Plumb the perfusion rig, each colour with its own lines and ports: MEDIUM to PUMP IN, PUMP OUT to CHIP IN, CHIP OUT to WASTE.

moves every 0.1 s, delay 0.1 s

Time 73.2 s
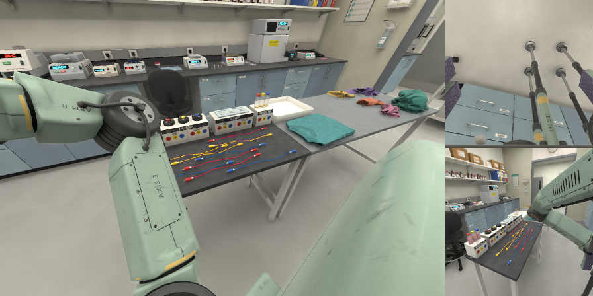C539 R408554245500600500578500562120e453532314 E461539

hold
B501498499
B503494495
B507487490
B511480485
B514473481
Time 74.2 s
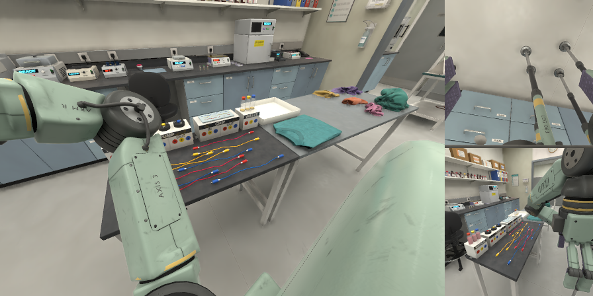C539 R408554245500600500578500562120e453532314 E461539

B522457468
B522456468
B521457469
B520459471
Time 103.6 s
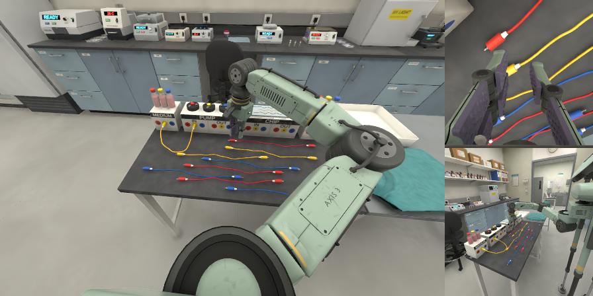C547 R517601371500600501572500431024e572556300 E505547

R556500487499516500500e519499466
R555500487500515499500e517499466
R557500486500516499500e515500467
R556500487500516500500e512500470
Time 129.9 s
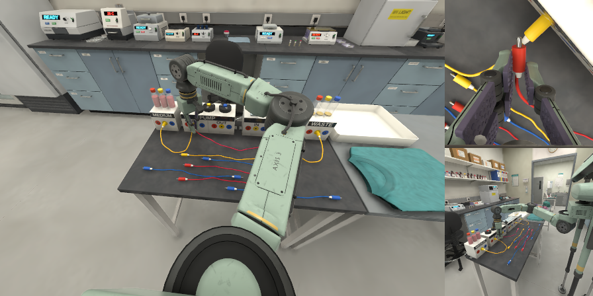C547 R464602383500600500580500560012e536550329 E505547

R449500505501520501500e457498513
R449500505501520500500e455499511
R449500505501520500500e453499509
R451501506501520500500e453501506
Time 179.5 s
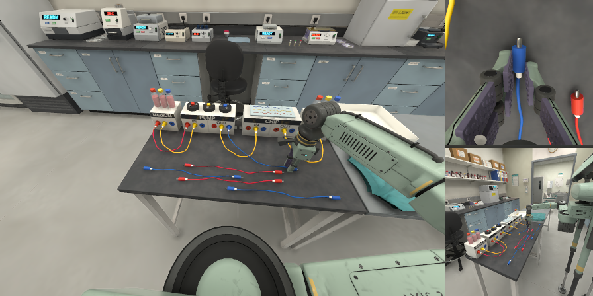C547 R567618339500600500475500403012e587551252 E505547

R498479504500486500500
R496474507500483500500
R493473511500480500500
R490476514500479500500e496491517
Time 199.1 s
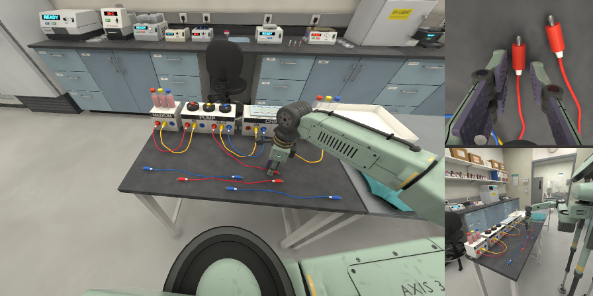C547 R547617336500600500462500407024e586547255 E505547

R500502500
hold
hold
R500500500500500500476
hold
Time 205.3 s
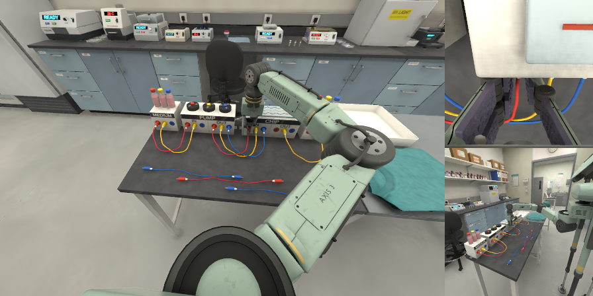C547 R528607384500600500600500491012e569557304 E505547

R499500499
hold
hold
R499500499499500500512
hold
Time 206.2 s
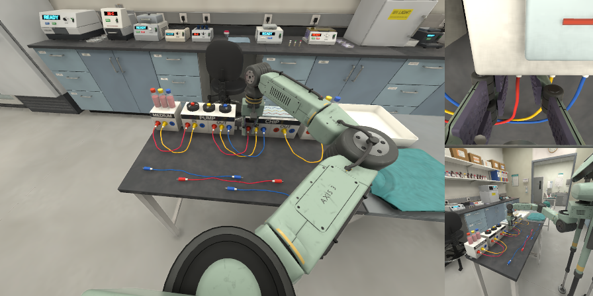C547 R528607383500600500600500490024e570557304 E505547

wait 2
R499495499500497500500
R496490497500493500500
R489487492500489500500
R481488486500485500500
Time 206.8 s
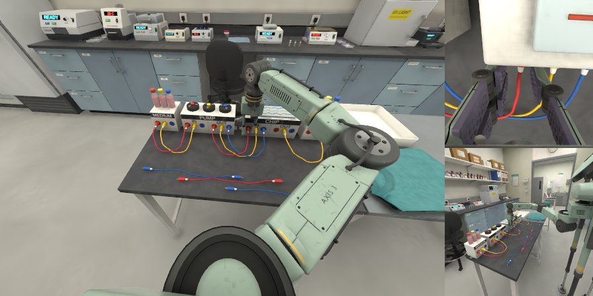C547 R527605383500600500600500497024e570556304 E505547

R471491481500484500500e498495501
R462496478499484500500e496495503
R455499477499484500500e493498508
R453500478500484500500e491497510
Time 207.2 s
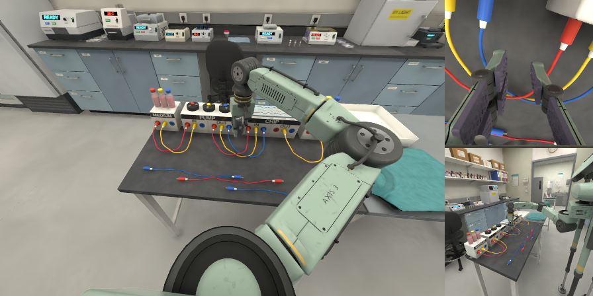C547 R514602375500600500598500519024e569554304 E505547

R451500478500484500500
R452500479500484500500
R452500479499484501500
R452500480499484501500e482499518
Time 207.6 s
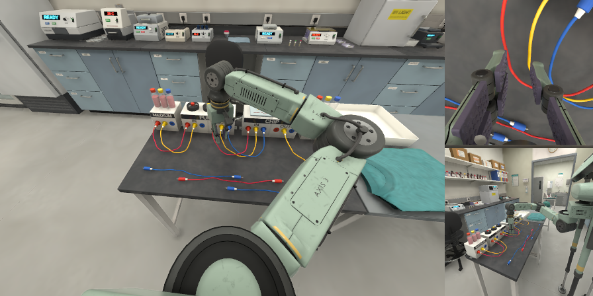C547 R494602365501600501591499542024e565553309 E505547

R452500480500484501500e478496519
R451500480500484500500e475497521
R450500480500483500500e472498522
R450500481499483500500e469499523
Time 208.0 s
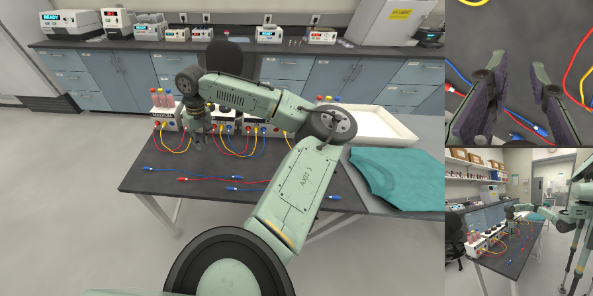C547 R474602357501600500579499561024e556552317 E505547

R450500481499484501500e466498522
R451500482500484501500e466498520
R451500482500484501500e463498519
R450500481500484500500
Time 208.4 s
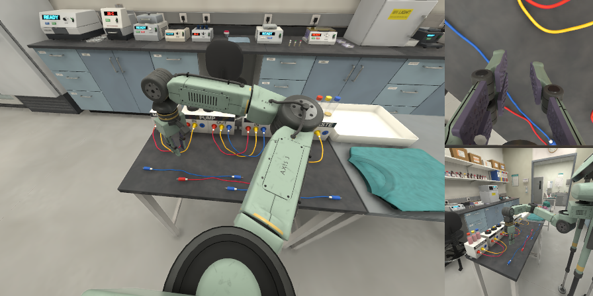C547 R453602349500600500562500578024e542551326 E505547

R452502482500484500500
R454505484500484501500
R460513486500484501500e465507512
R468521488500485500500e472508509
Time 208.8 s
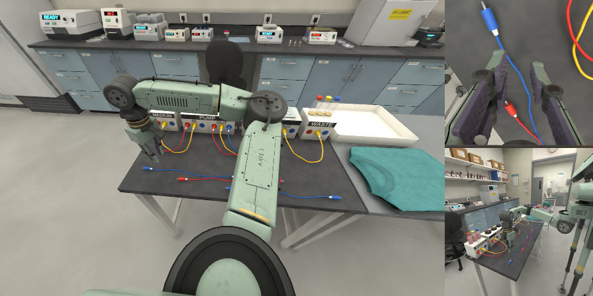C547 R434603342500600500542500591024e525552333 E505547

R478521492500487500500
R487516495500490501500
R495507498
R498503499
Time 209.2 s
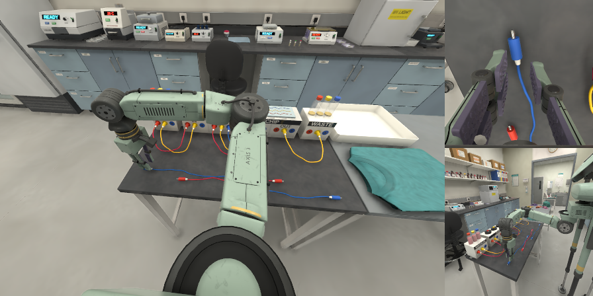C547 R425610339500600500526500596024e515555336 E505547

R500500500500500500500
R500500500
R501501500500499500500
R500507500500495500500
R500513500500491500500
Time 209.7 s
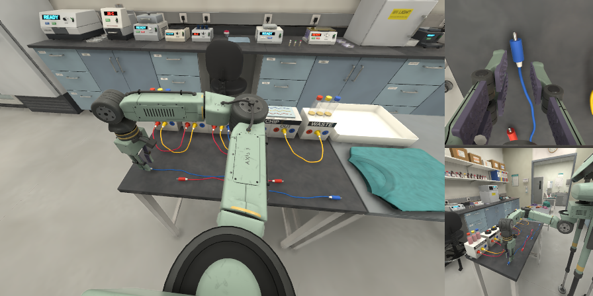C547 R425611339500600500526500597024e515556336 E505547

R500515500500490500500
R500513500500491500500
R500510500
R500506500500498500500
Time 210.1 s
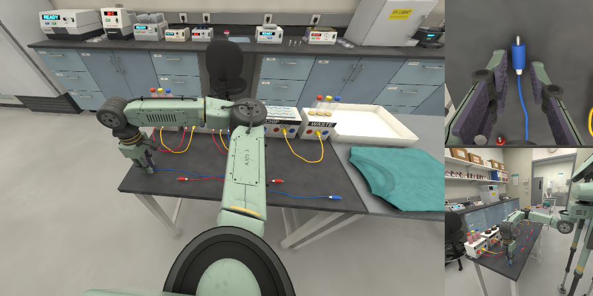C547 R425616339500600500513500599024e515560337 E505547

hold
hold
R500500500500500500476
hold
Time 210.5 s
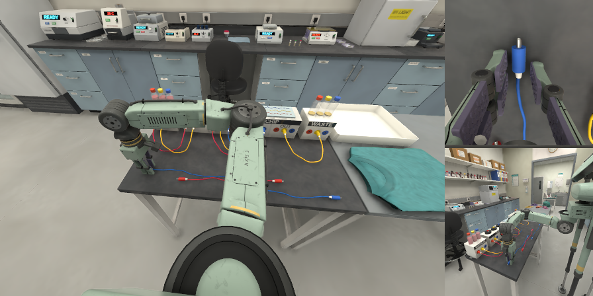C547 R425618339500600500511500599024e515561337 E505547

hold
hold
hold
hold
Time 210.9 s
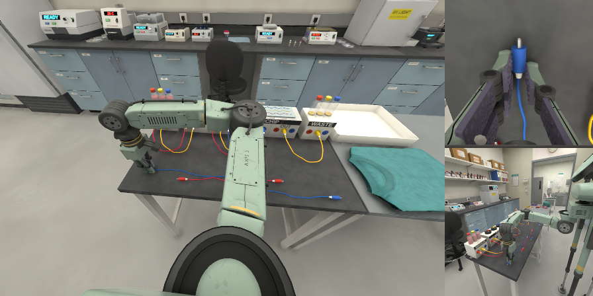C547 R425618339500600500511500599013e515561337 E505547

hold
hold
hold
hold
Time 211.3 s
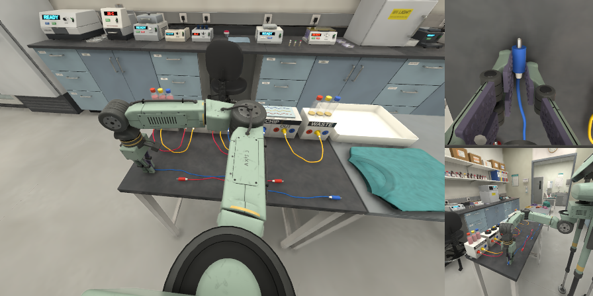C547 R425618339500600500511500599012e515561337 E505547

R500494500500504500500
R500486501500508500500e502488498
R501478505500513500500
R502473511500517500500
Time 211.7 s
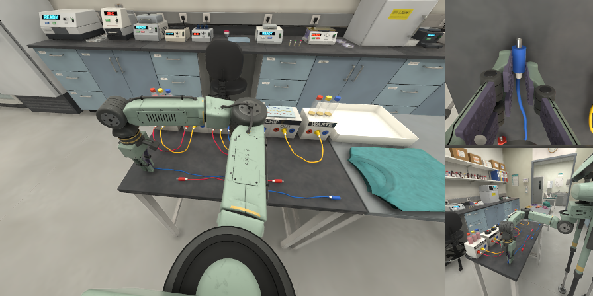C547 R425614339500600500519500598012e515559337 E505547

R504473517500520500500
R505476522500521500500
R505484524500520500500
R505490525500520500500e500491498
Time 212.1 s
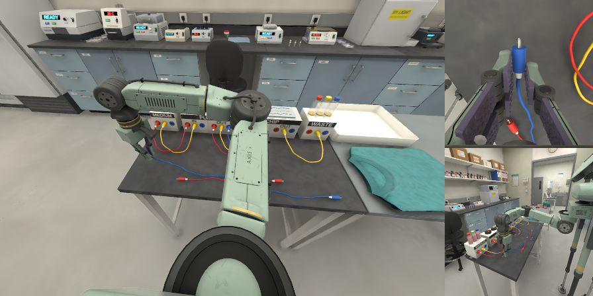C547 R427604347500600500545500589012e516553336 E505547

R505496526500520500500
R505498526501520500500
R505500525501520500500
R505500526500520500500
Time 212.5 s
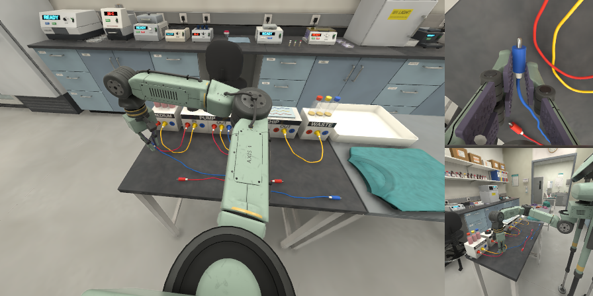C547 R429602357500600500569500573012e516551335 E505547

R505500526500520500500e496497500
R505500526500520500500e495496500
R505500526501520500500e496497500
R505501526501520500500e495500501
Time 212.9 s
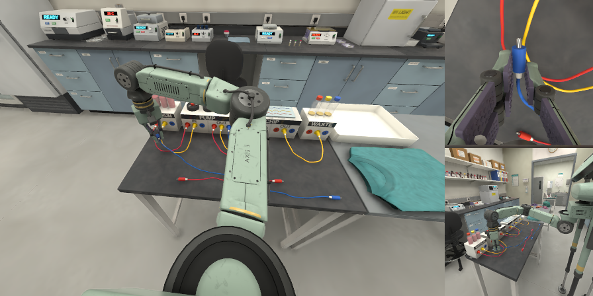C547 R431602368500600499587500549012e515550335 E505547

R505500526501520500500e494500501
R505500526500520500500e493500501
R505501525500520500500e492500501
R504503524500520500500
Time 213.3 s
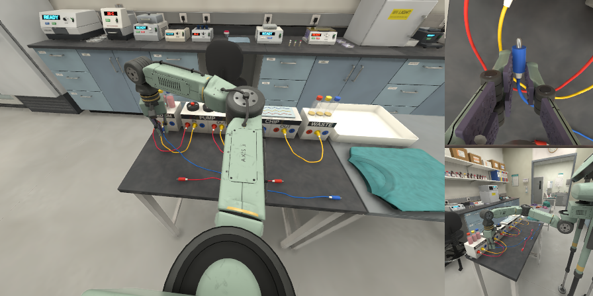C547 R433602379500600499597500523012e512550336 E505547

R504507522501520500500
R503511517501518500500
R502512511501513500500
R501509507500508500500
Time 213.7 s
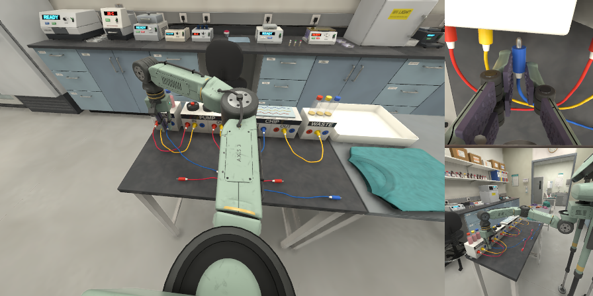C547 R435605387500600500600500495012e509552336 E505547

R500505503500504500500
hold
R500500500
hold
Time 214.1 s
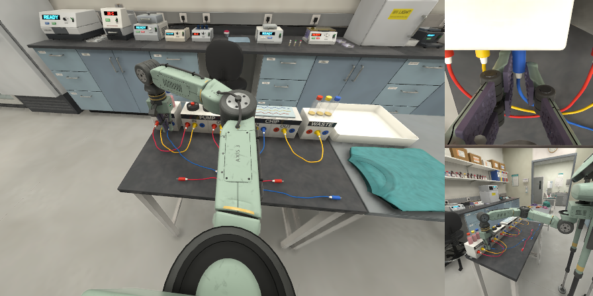C547 R435607388500600500600500490012e508553337 E505547

hold
R500500504
R501500507
R501500509501500500500
R501500509502500500500
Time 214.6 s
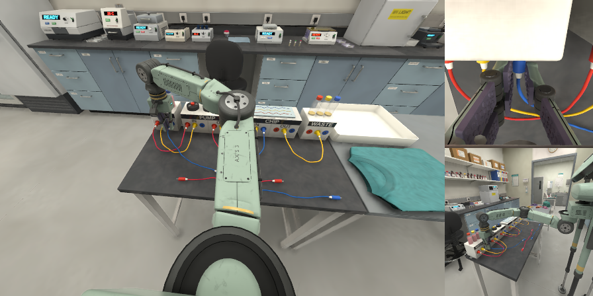C547 R435607390500600500600500490012e508554337 E505547

R501500510
R501500512503500500500e496496500
R501500514
R501500513504500500500
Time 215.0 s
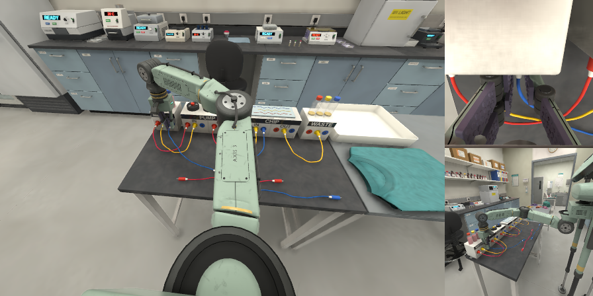C547 R435607393500600501600500491012e506554337 E505547

hold
hold
R501500507503500500500
R500500504501500500500
R500500501
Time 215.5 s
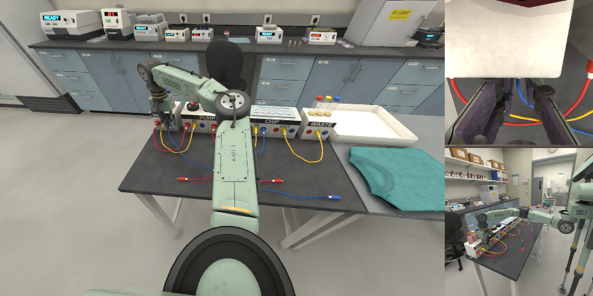C547 R435607393501600500600499491012e505554337 E505547

R500500499501501501500
R500500498
R500500499500500500500
hold
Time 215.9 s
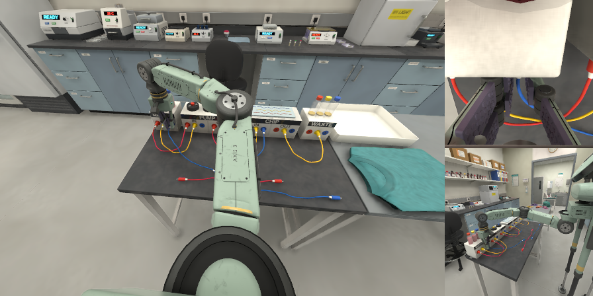C547 R435607392500600501600500490012e506553337 E505547

hold
R500500498499500500512
hold
R500500499
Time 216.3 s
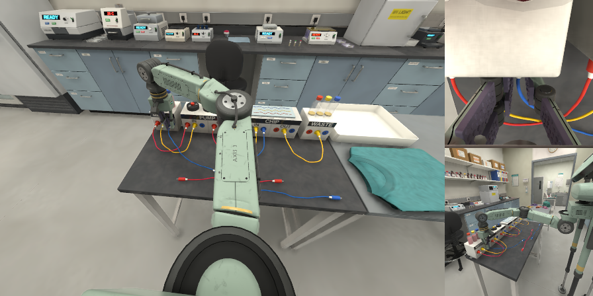C547 R435607392500600500600500490014e506554337 E505547

hold
hold
hold
R500495499500504500500
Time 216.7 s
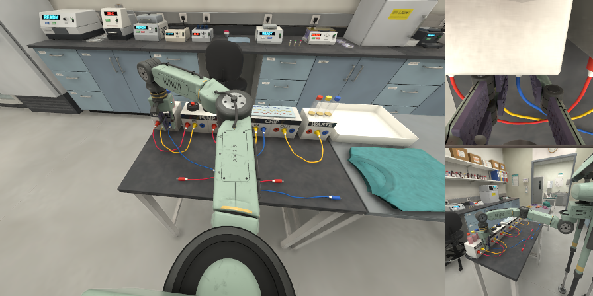C547 R435607392500600500600500490024e506554337 E505547

R501490497500509500500
R505487491500514500500
R510487485500518500500
R516491478500520500500e528487493
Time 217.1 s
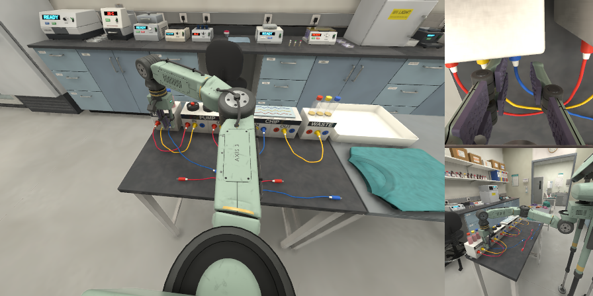C547 R436603390500600500597500476024e508552336 E505547

R521496472500520500500e535486490
R525499469500520500500
R527500469499520500507
R528499470499520500500
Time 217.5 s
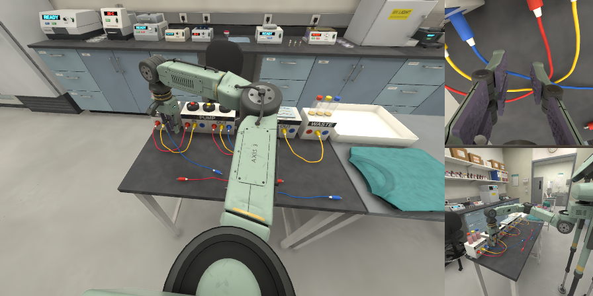C547 R445602378500600501586500449024e521547333 E505547

R529500470499520500500
R530500470499520500500e535489481
R530500470499520500500e535496482
R530500471499520500500e535505483
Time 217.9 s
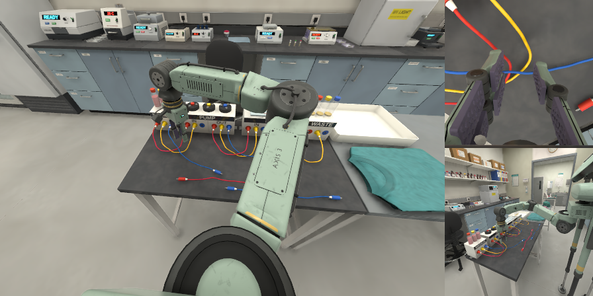C547 R457601366500600501568500427031e536543326 E505547

R530500471499520500500e533505482
R530500472499520500500
R531500472499520500500
R530500472499520500500
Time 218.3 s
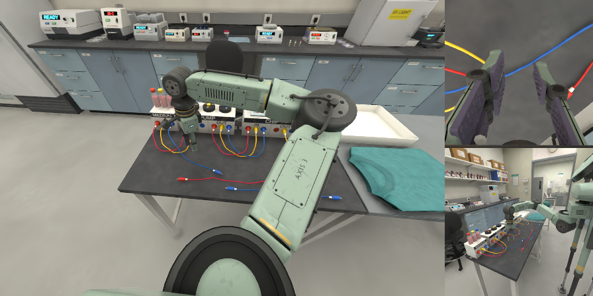C547 R470602354500600500545501411031e551544318 E505547

R531500472499520499500
R530500473500520499500e526491468
R529500474500520500500e525491466
R526500477499521500500e521492469
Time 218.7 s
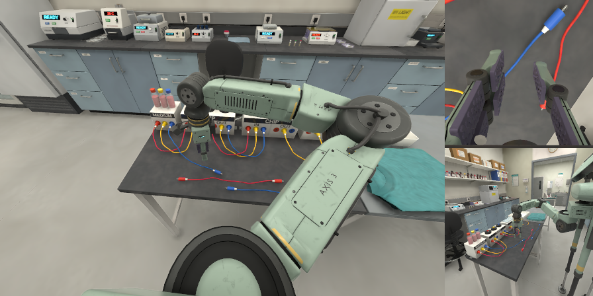C547 R482602342500600501517501401031e563541305 E505547

R520500482499519500500e515493475
R514500488499516500500
R508500493499511500500
R504500497499506500500
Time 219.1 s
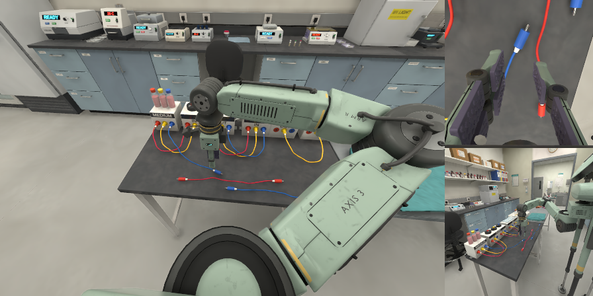C547 R490601336500600500492500400031e570538294 E505547

hold
hold
hold
R500506501
R501514502500501500500
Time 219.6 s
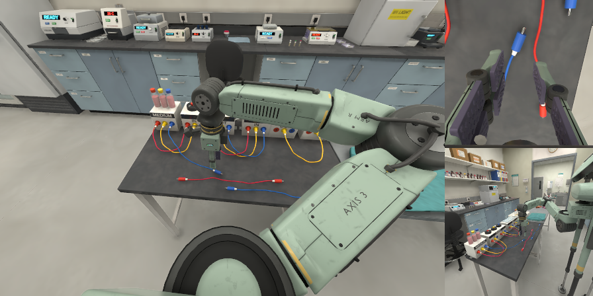C547 R490602335500600500489500401031e570538293 E505547

R501525502
R501533502
R501531501
R500524501
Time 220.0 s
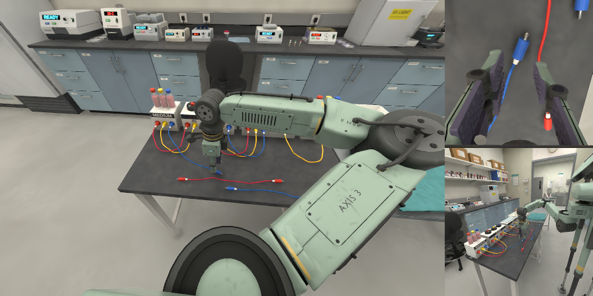C547 R491611336500600499488499401031e571542295 E505547

R500513500
R500506500
hold
hold
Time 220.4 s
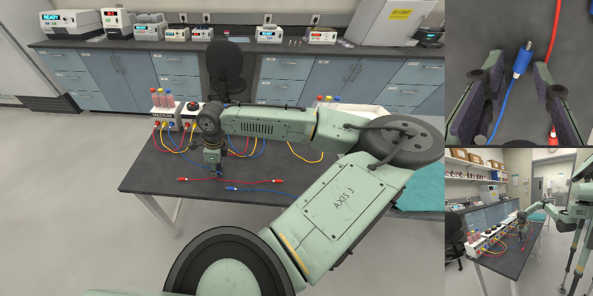C547 R491618336500600499488499401031e571545296 E505547

R500500500501500500469
hold
hold
hold
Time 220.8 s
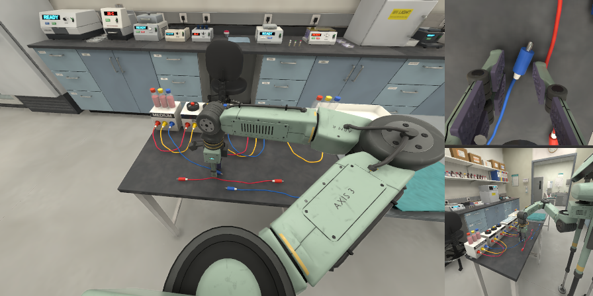C547 R491618336500600500488500401027e571545296 E505547

hold
hold
hold
hold
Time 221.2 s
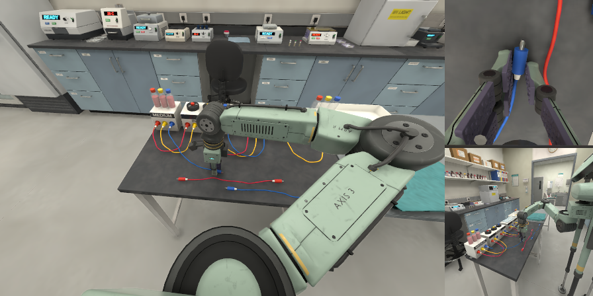C547 R491618336500600500488500401013e571545296 E505547

hold
hold
R500494500500497500500
R499487501500492500500e497493499
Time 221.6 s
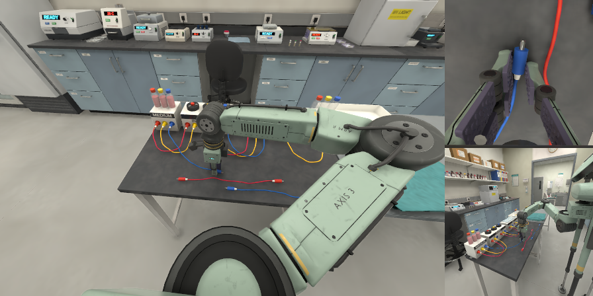C547 R491618336500600500488500401013e571545296 E505547

R498478505500486500500
R496473509500482499500
R494473515499480499500
R492477519499480500500
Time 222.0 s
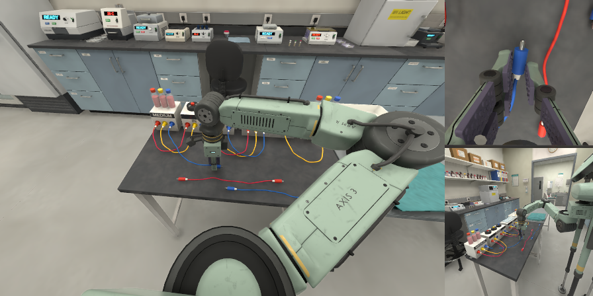C547 R490610338500600501505501400013e570543296 E505547

R491483522500479500500
R491490522500479500500
R490496523501480500500
R490499523501480500500
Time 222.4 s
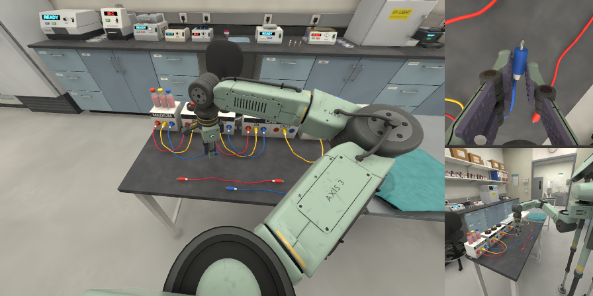C547 R487602347500600500534500406013e566544303 E505547

R491500523501480500500e487505516
R490500523500479500500e487505516
R490500523500479500500e486505516
R490500523500479500500
